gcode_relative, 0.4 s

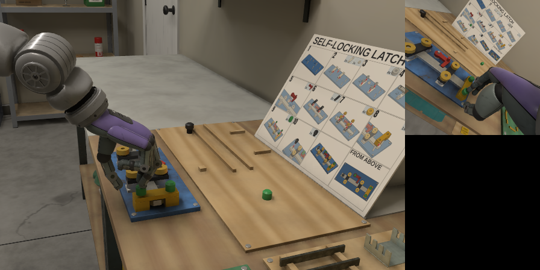R 417 450 65, 0 0 -100, 44 90 0, 24, tips 15 28 122, 23 67 123, 7 67 123, -8 32 78, -18 32 70. Base. Camera 919 89 376, -64 68 -35, 72 69 3

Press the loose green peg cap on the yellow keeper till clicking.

G91 G1 X-0.1 Y-0.5 Z-10.3 A0.0 B0.0 C0.0 S23.2
